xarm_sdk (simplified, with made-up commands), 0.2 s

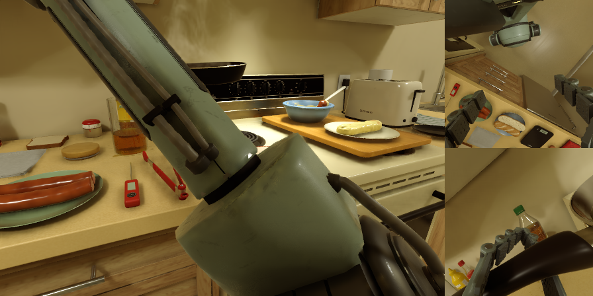R 630 -676 243, 80 -60 6, -40 -59 -70, 30. L 329 7 360, 0 0 -100, 0 100 0, 116. Camera 104 -87 253, 36 -87 -33, -93 -38 0
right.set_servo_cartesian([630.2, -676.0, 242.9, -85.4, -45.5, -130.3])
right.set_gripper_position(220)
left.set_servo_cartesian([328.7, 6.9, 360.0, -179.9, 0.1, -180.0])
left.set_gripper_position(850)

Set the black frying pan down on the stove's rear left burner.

right.set_servo_cartesian([626.2, -711.2, 243.9, -83.7, -46.5, -138.5])
right.set_gripper_position(178)
left.set_servo_cartesian([328.2, 8.0, 360.1, -179.9, 0.0, -180.0])
